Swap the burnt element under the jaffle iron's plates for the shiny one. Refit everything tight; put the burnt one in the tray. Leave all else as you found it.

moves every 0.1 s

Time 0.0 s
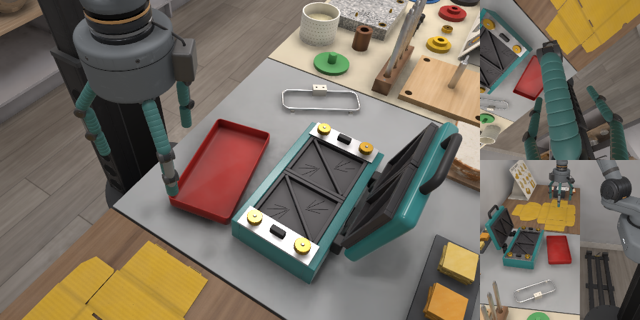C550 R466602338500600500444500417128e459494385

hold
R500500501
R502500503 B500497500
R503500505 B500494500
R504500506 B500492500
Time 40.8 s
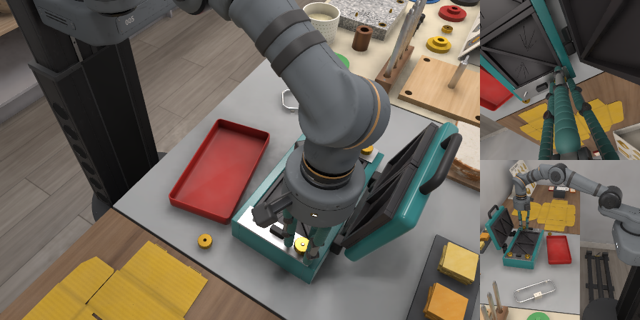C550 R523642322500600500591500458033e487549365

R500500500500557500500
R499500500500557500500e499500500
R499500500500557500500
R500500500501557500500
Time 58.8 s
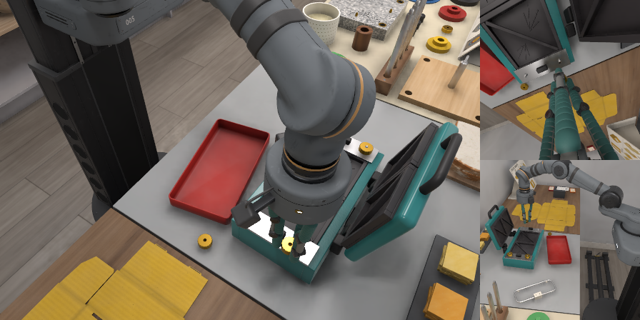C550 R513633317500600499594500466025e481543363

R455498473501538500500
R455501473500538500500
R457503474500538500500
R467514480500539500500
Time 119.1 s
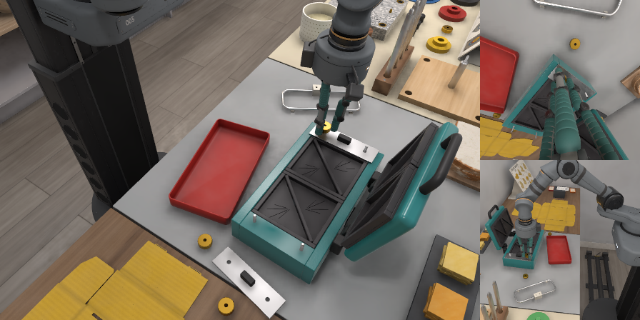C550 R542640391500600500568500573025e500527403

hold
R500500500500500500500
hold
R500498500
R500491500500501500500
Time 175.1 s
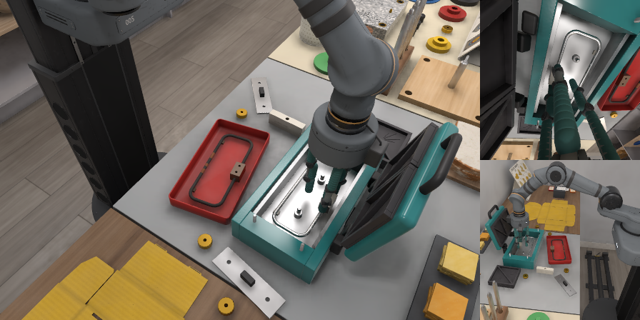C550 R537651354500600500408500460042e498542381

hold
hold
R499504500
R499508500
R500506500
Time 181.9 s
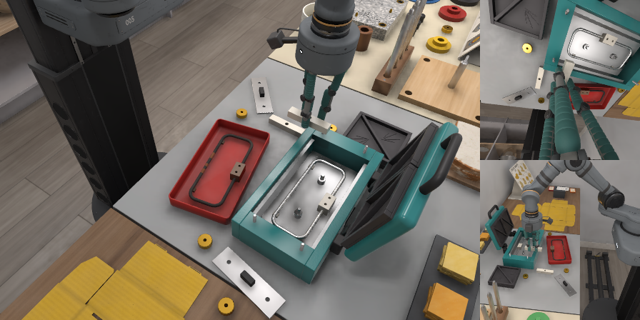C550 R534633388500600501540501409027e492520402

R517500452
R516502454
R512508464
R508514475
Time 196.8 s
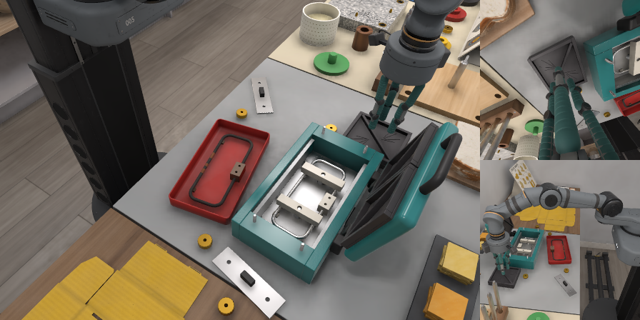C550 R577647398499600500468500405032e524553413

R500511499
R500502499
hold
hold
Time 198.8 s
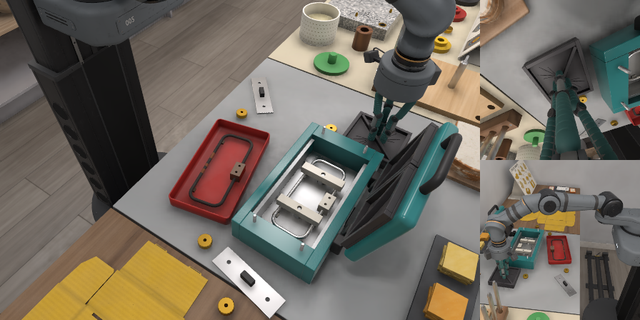C550 R577655398500600500467500405014e525559412

hold
hold
R500487500
R500472500
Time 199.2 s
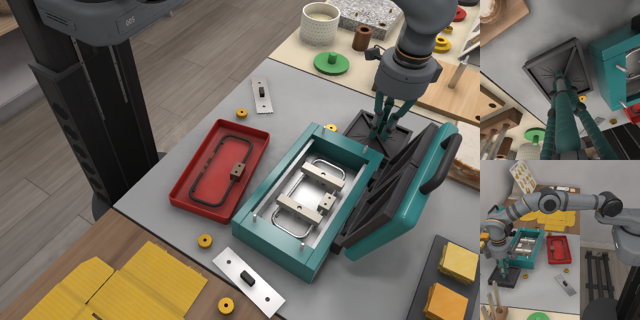C550 R577652398500600500467500405013e524558412

R500457500e495478499
R497451498
R485459491
R471474483
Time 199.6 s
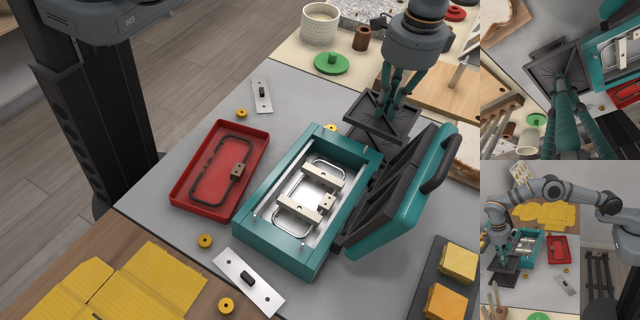C550 R573635396500600499467500405013e520545411

R461487473
R459495467501499500500
R461499464
R464499462501500500500
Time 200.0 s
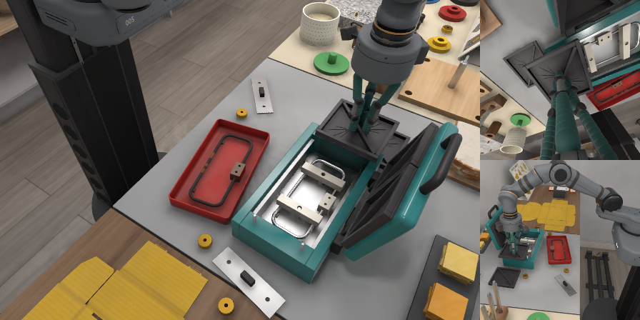C550 R556633382501600500468501405013e507533401

R466499461
R466499459500500499500
R466499458500500499500
R467499459
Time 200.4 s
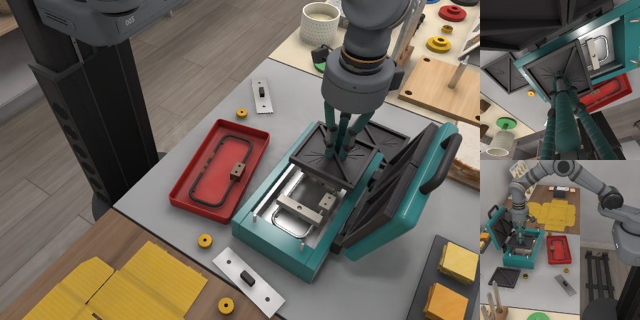C550 R541633364503600501468502405013e495529390

R467499459501500499500
R468500460
R471503464
R477508472500500500500
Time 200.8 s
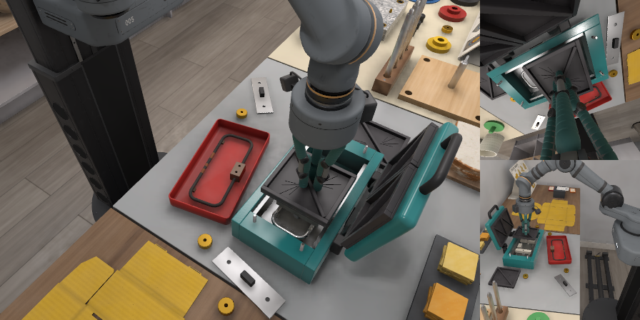C550 R527634348504600502468503405013e486529379

R487515483
R494519493
R499512499
hold
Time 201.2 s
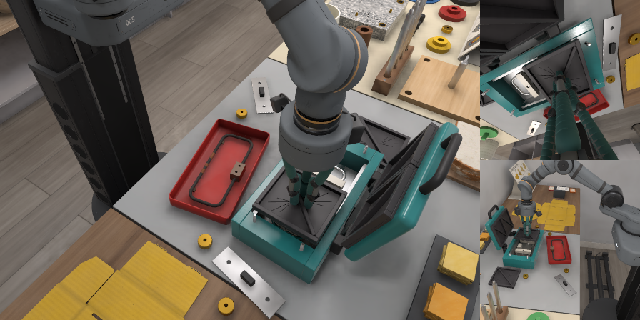C550 R525640345504600502468503405013e485533375

hold
R500499501500500499500
hold
hold
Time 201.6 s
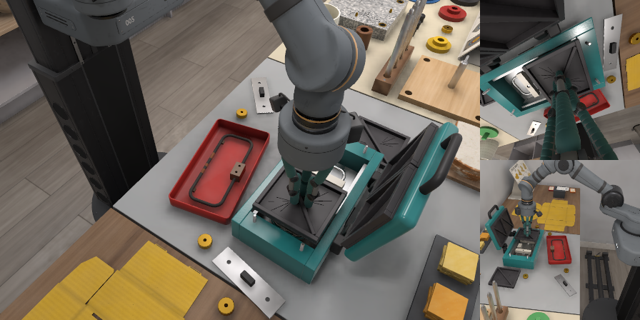C550 R525640345505600502468503405013e484532375

R500501499
R500503499499499500500
R500504500
R499504501
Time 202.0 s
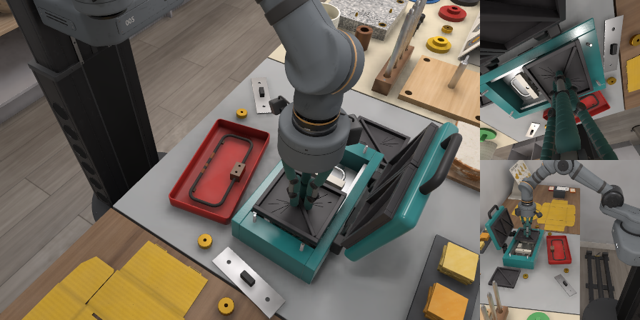C550 R525642345505600501469503405013e485533375

R498502500
R497501499
hold
R499502500
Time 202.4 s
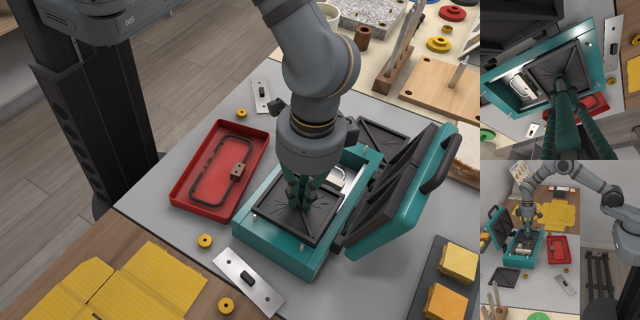C550 R524642345505600501469503405013e485533375

R500504500499500501500
R500505500499500503500
R501505500499500504500
R501505500499500503500
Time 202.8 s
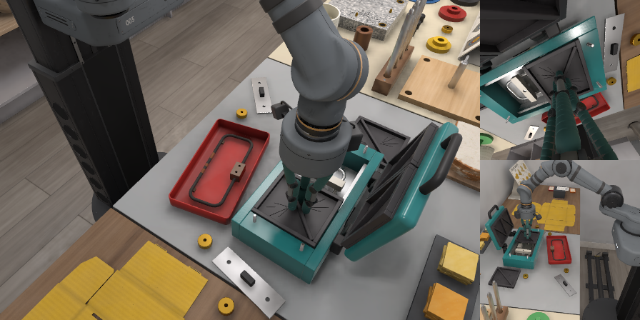C550 R524645345501600500469500405013e487536375

R501505500
R500504500
hold
hold
R501501500500500500514
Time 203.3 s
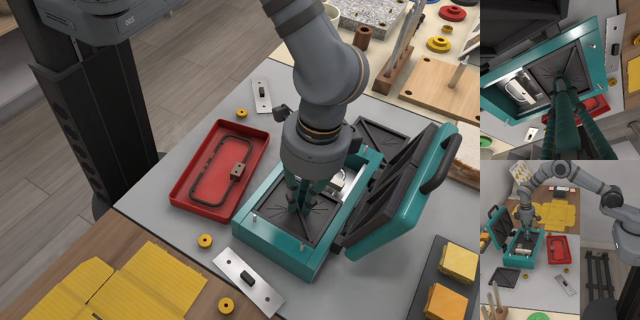C550 R524646345500600500469500405013e488537375

hold
hold
hold
hold
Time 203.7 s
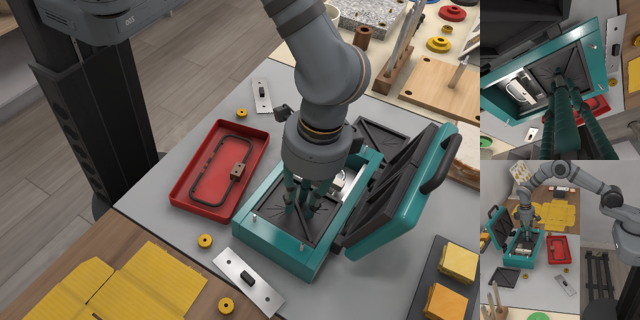C550 R525646345500600500469500405027e488537375

hold
R499495500
R499486500
R503476504
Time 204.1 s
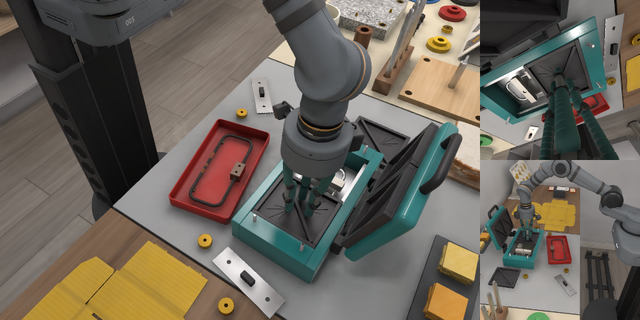C550 R524644345500600500469500405027e488535375

R510469510
R520474520
R530487530
R536498538
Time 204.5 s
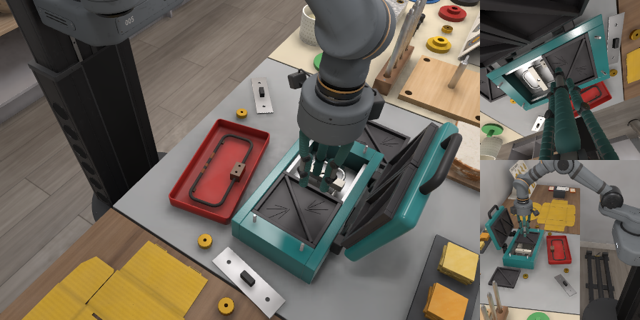C550 R532634353500600500469500405027e491530382

R537501540
R537500539
R537500539e523512523
R536501538500501500503
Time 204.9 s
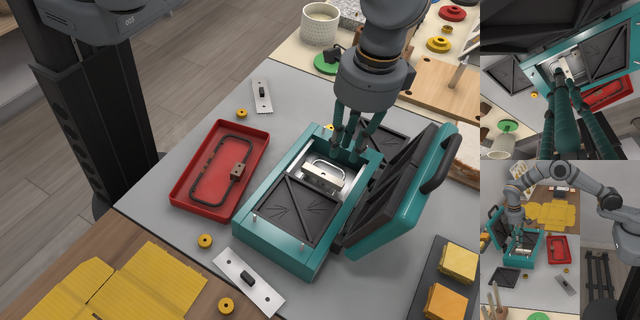C550 R549634370500600500469500405027e502534393

R536500538
R537500539
R538500539
R537502538
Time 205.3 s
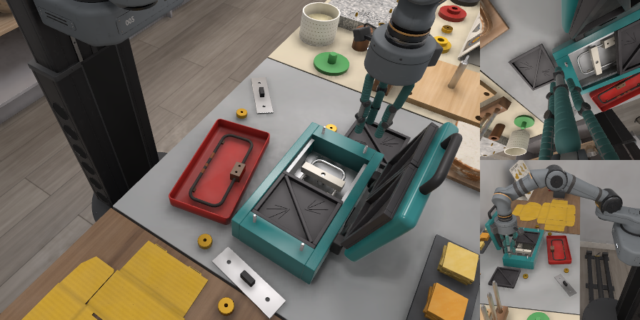C550 R565634386499600500468500405030e513540404

R535506537
R527516528
R515530515
R505537504
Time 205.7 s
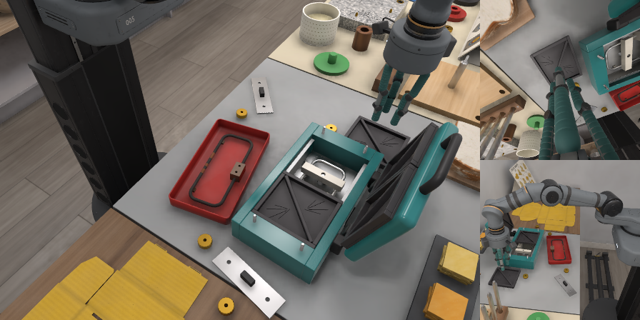C550 R577641398499600500468499405030e523551413

R501535499
R501524499
R501510500
hold
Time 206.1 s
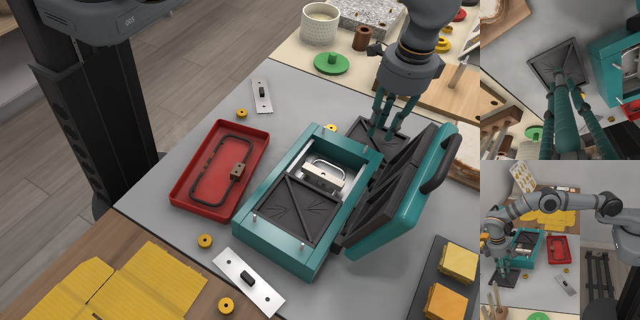C550 R577652398500600500468500405030e524557413

hold
R500500499
R500504499
R500511499
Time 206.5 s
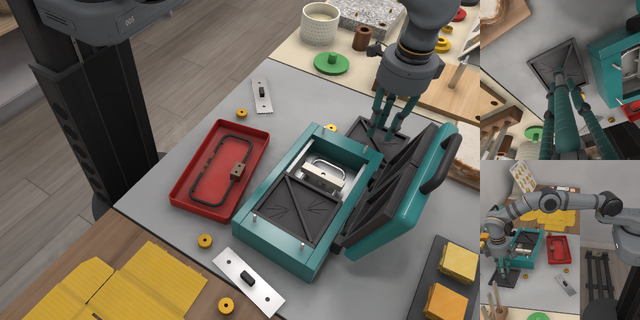C550 R577652398500600500468500405030e524558412

R500516499500501500500
R500516500
R500512500
R500505499
